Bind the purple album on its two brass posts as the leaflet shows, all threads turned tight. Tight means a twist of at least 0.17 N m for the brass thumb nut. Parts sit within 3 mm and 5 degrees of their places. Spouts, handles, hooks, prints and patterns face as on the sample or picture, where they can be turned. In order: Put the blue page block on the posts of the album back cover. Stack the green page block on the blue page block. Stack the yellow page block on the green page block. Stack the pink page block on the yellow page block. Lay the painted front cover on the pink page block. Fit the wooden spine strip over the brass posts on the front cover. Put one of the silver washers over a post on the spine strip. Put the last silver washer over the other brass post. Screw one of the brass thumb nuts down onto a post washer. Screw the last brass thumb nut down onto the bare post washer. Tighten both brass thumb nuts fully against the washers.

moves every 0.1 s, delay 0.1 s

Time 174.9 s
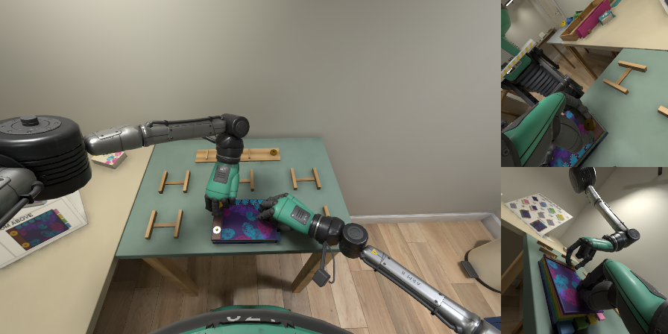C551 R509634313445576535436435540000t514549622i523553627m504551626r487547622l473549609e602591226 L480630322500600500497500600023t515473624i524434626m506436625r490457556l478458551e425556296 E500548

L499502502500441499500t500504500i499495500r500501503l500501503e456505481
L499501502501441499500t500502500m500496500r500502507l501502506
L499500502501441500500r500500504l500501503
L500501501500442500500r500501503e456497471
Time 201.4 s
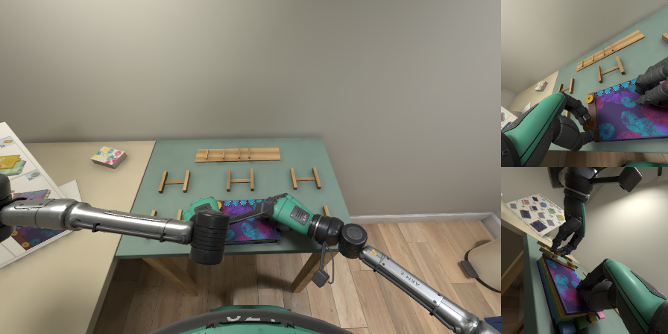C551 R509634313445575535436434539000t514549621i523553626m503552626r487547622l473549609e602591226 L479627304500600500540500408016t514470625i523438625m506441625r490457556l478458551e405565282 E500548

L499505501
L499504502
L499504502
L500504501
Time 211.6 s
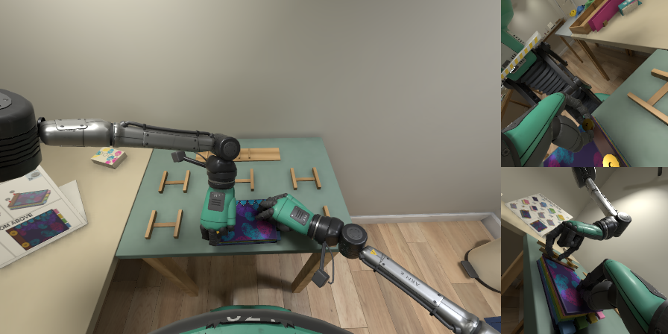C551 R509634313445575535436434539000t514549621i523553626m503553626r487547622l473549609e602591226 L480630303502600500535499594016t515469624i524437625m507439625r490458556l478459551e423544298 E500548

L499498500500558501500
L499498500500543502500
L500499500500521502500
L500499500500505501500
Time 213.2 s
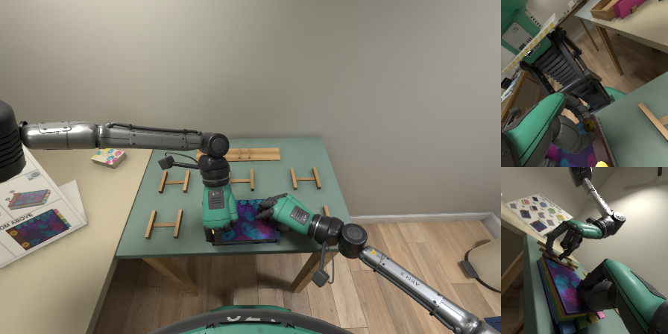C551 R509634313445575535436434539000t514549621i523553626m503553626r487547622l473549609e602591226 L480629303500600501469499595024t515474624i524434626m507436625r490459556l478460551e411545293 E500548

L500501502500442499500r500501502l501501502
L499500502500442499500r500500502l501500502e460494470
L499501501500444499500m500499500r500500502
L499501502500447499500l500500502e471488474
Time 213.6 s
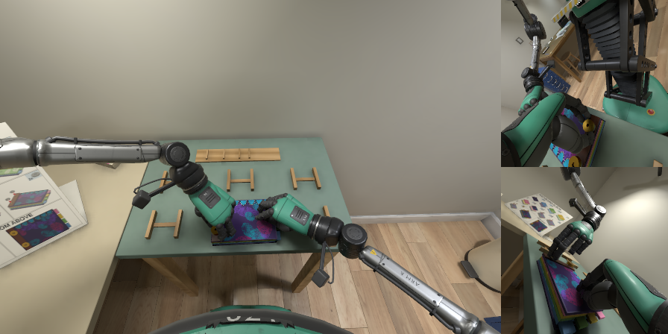C551 R509634313445575535436434539000t514549621i523553626m503553626r487547622l473549609e602591226 L480629304499600500410499543024t515473624i524433626m507434625r490460559l479461554e395543282 E500548

L499501502500452499500r500500502
L500499501500459499500l500500502
L501499500500465499500r500500502e487501484
L501500499500467499500r500500502l500500502e486518478
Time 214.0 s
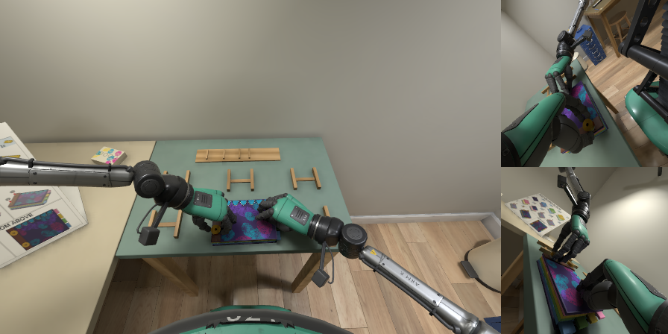C551 R509634313445575535436434539000t514549621i523553626m503553626r487547622l473549609e601591226 L479629304500600500401500485025t515473624i524433626m507433625r490460561l479461556e388540275 E500548

L500501500500463500500r500500502e485534471
L499501501500459500500r500500502l500500502e489539470
L498501502500455501500r500500502
L499500502500450501500l501500502
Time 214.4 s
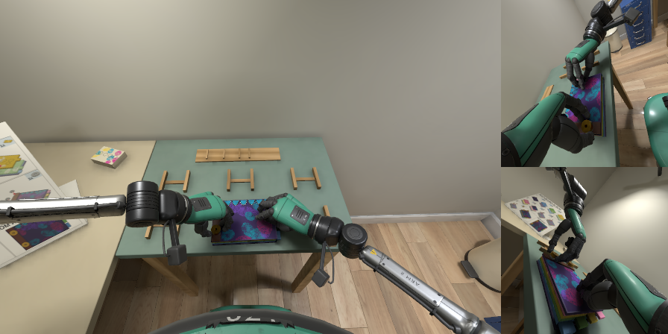C551 R509634313445575535436434539000t514549621i523553626m503553626r487547622l473549609e602591226 L479629303500600499424499435025t515473624i524433626m507433625r490460564l478461558e384553265 E500548

L500500503501444500500r500500502
L499500502501441500500
L499500501501441501500e534540517
L500500500500442501500
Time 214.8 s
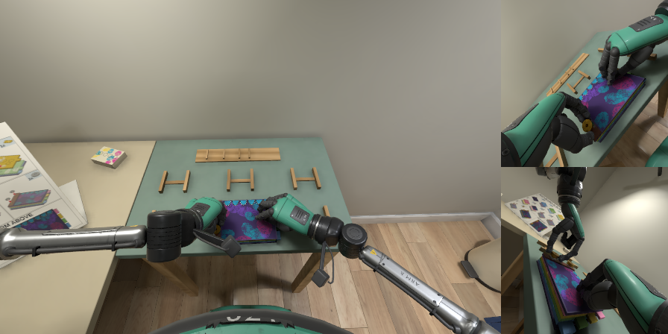C551 R509634313445575535436434539000t514549621i523553626m503553626r487547622l473549609e602591226 L479629304502600500493500400025t515473624i524433626m507433625r491460566l479461559e392568267 E500548

L500500500500448501500e543532520
L500501500500468502500
hold
hold
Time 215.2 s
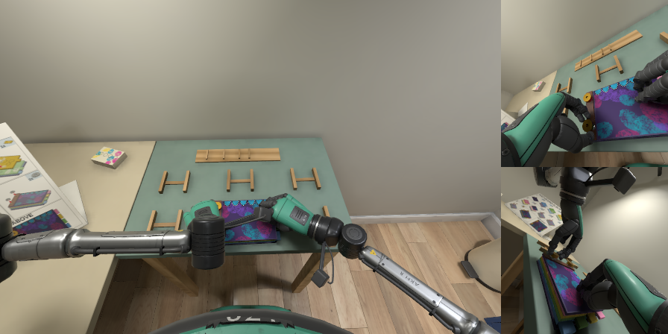C551 R508634313445575535436434539000t514549621i523553626m503553626r487547622l473549609e601591226 L479629304501600501540500408025t515473624i524433626m507433625r490460566l479461559e403577272 E500548

hold
hold
L499501501t500499500i500502500
L499502501t500495500i500506500m500504501
hold
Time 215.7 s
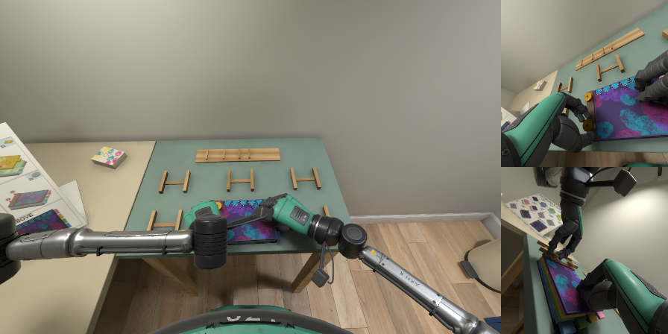C551 R509634313445575535436434539000t514549621i523553626m503553626r487547622l473549609e601591226 L478630304500600500540500408022t515472624i524435626m507434625r490460566l479461559e403577272 E500548

L500501501499504500500t500495500i500506500m500505500
L500501502499523500500t500501500i500500499m500506500
L500501503500543500500m500506499
L499501502500555499500t501492498i499505499m500503499e458460483
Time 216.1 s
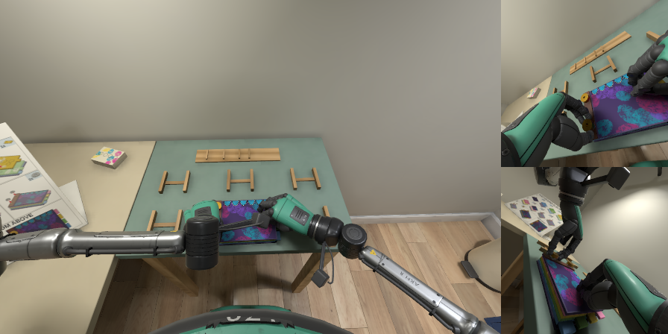C551 R509634313445575535436434539000t514549621i523553626m503553626r487547622l473549609e601591226 L478630304500600500501500400019t515473625i524437625m507440626r490460566l479461559e396571270 E500548

L500501501499558499500t501483495i498509498m499503497r500500497l500500498
L501501501499558500500t501478493i498511497m499505497
L501501501499557500500l501500497e481464493
L501500502499552499500t501482495m500507498r500500497
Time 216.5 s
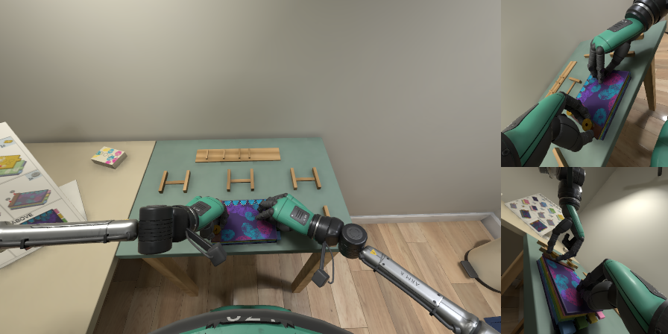C551 R509634313445575535436434539000t514549621i523553626m503553626r487547622l473549609e602591226 L479630304499600500436499424016t515469624i524438626m506439625r491460563l479461557e385556265 E500548

L501500502499546498500l501499498
L501500502499541498500r499500497l500500498e505472519
L501500502500538499500
L500500502500536500500m500506497r500500497l500500498
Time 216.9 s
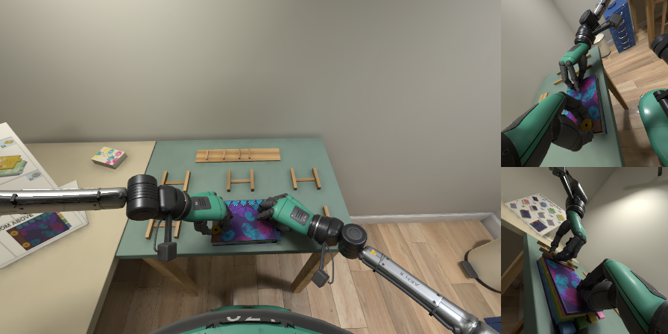C551 R509634313445575535436434539000t514549621i523553626m503553626r487547622l473549609e601591226 L479630304500600500402500480016t515470625i524438625m506440625r490460560l479461554e386545271 E500548

L501501502500536500500l500499498
L501501501499541500500t501481494r500499497l500499498e513514513
L501500500499548500500t501482494i498511497l500499498
L501500500499554500500
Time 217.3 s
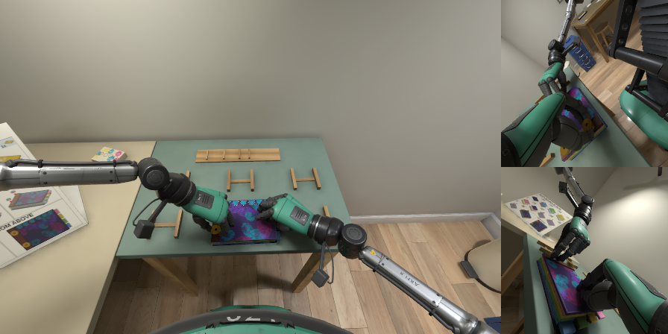C551 R509634313445575535436434539000t514549621i523553626m503553626r487547622l473549609e602591226 L479630304500600501408500539016t515469625i524438626m506439625r490459557l479459552e391547277 E500548

L502500500499557500500
L502500499499558500500r500498499l500499499e539507532
L501500499500559500500
L501500499500559501500e543500528
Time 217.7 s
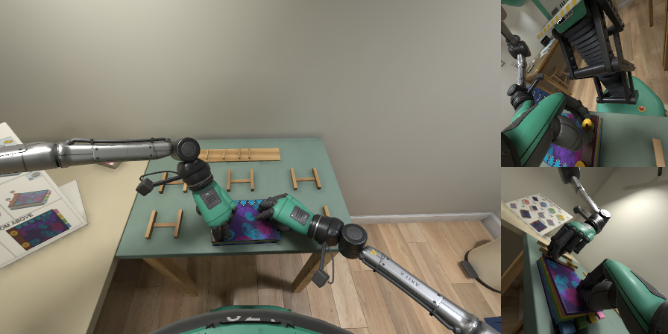C551 R509634313445575535436434539000t514549621i523553626m503553626r487547622l473549609e602591226 L480630303501600501456500590016t515470625i524438626m506440625r490458556l478458551e406550289 E500548

L501499499500558501500
L500499499500558501500e541495520
L500499499500559501500e540488518
L499499500500559501500
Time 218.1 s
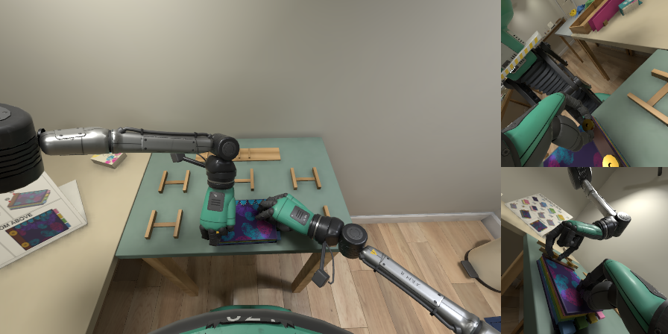C551 R509634313445575535436434539000t514549621i523553626m503553626r487547622l473549609e602591226 L479630303502600500545499589016t515470625i524438626m506440625r490458556l478458551e422548297 E500548

L499499500500558501500t500481494m500505498r499499500e530488511
L499499500500542502500
L499499500500520502500
hold
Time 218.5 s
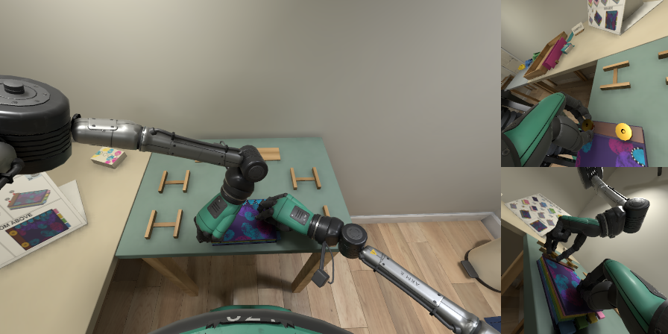C551 R508634313444575535436434539000t514549621i523553626m503553626r487547622l473549609e601591226 L479630303500600500581500559016t514470625i524438626m506440625r490457556l478458551e430544300 E500548

hold
Lt501488497i499507498m500503499
L500498500500496500500t500497500i500502500m500501500
L500498500501478500500t500501500i500499500m500499500
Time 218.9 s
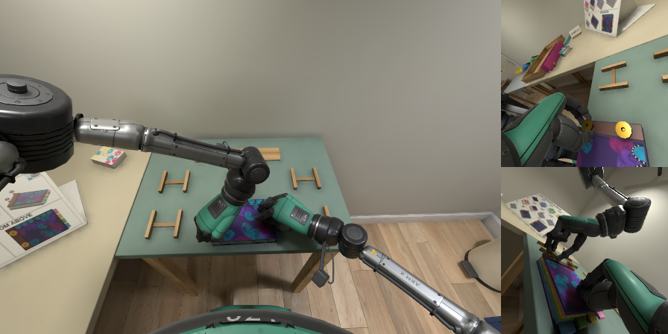C551 R508634313445575535436434539000t514549621i523553626m503553626r487547622l473549609e602591226 L479630303500600500580500560017t514471625i525438626m506439625r490457556l478458551e430544300 E500548

L500499501501457500500t500501500i500498500m500498500e479508493
L500500501500445500500t500502499i499498499
L500501502500442500500t501502500i500497500m500497500e468507488
L500502502500442500500t501503500i500496500m500496500
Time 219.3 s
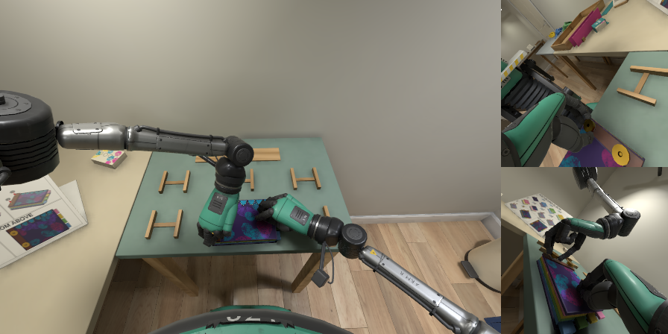C551 R509634313445575535436434539000t514549621i523553626m503553626r487547622l473549609e601591226 L480629303500600500524500597022t513474625i524435626m506437625r490457556l478458551e421548297 E500548

L500501502500442499500m500497500e459503481
L500501502500442499500t501500500m500498500r500500503l500501501
L499501502500442499500m500499500r500502506l501502505e457499473
L499501502500442499500r500501504l500501504
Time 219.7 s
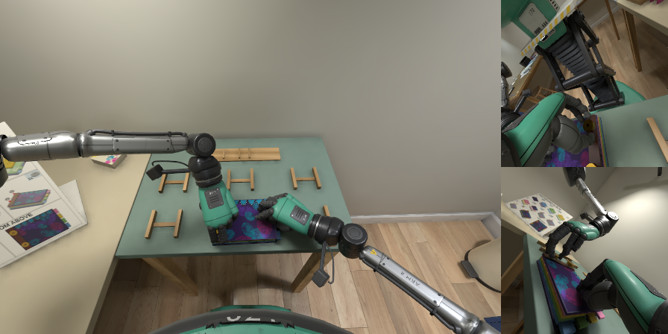C551 R509634313445575535436434539000t514549621i523553626m503553626r487547622l473549609e602591226 L480630304500600500437500578026t515474625i524432626m506434625r490458560l478460554e404549288 E500548

L499500502500442499500i499501499r500502506l500501503
L499500501500444499500t500499499l501502503e465491469
L499501501500446500500t500499500r500502503l501502503
L499500502501452500500r500500502
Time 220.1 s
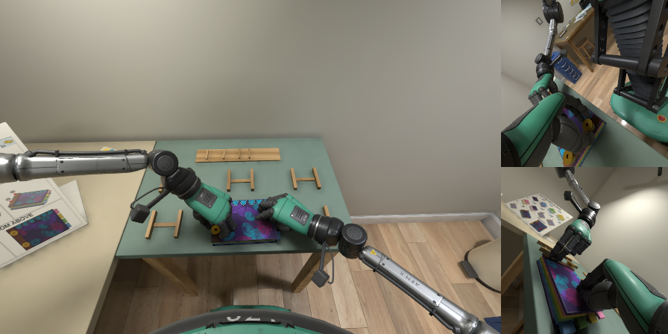C551 R509634313445575535436434539000t514549621i523553626m503553626r487547622l473549609e602591226 L479630304499600500401499511025t515473624i523433625m506434625r490460565l479462557e390545277 E500548

L500500501501458499500l500500502e483498479
L501500500500462499500r500500501e485513476
L501500499499461499500e488527472
L500500500500459500500l501499501e491533471
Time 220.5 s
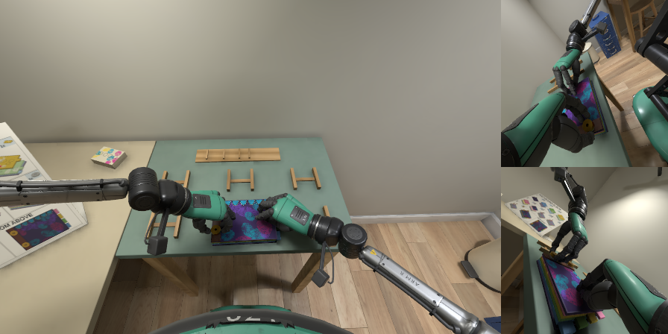C551 R509634313445575535436434539000t514549621i523553626m503553626r487547622l473549609e602591226 L479630304500600499407500464025t515473625i523433625m506434625r490460566l478462559e384549267 E500548

L499501501501456500500
L498501502501451501500
L499500502501445500500
L500499502501442500500
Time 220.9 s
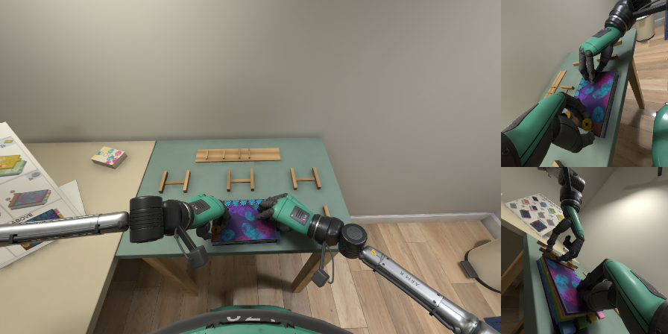C551 R509634313445575535436434539000t514549621i523553626m503553626r487547622l473549609e602591226 L479630304501600500459500409025t515473625i523433625m506434625r490460566l479461559e385562261 E500548

L500499501500442500500
L500500500500442501500e542543517
L500501499500445501500
L501500500500464502500
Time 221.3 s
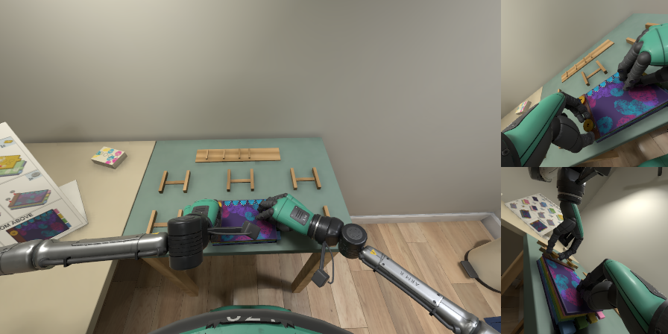C551 R509634313445575535436434539000t514549621i523553626m503553626r487547622l473549609e601591226 L478629304502600501535500406025t515473625i523433625m506434625r490460566l479461559e400578266 E500548

L500501500499485502500
hold
hold
hold
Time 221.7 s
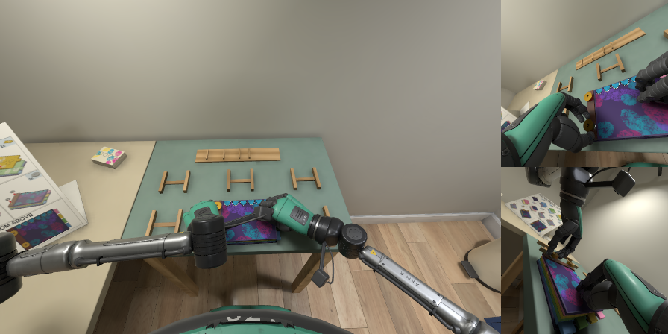C551 R509634313445575535436434539000t514549621i523553626m503553626r487547622l473549609e602591226 L478630304500600500540500408025t515473625i523433625m506434625r490460566l479461559e404582267 E500548

hold
L501501501t500493499i500503500m500505500
L501502501
Li500503500
L500501502500504500500t500499500i500499500m501500500
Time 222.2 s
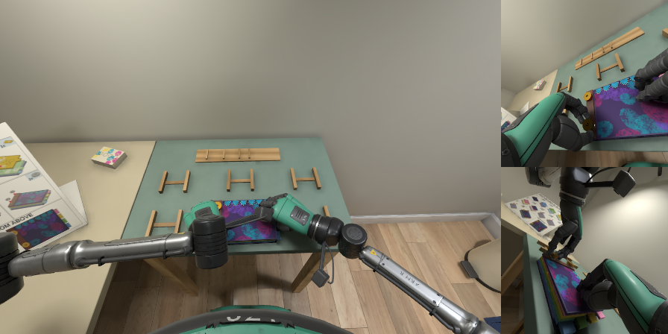C551 R509634313445575535436434539000t514549621i523553626m503553626r487547622l473549609e601591226 L479630303500600500540500408019t514470625i523435625m506437625r490460566l479461559e404582267 E500548

L500501503500523500500t501493498i500502499m500503498l500500499
L500501503500543500500t502486496i499505498m500506497r500500497l500500498e463467493
L500501502499555500500t502481494i499507498m499508497l500500497
L500500503499558499500m500506498r500500497
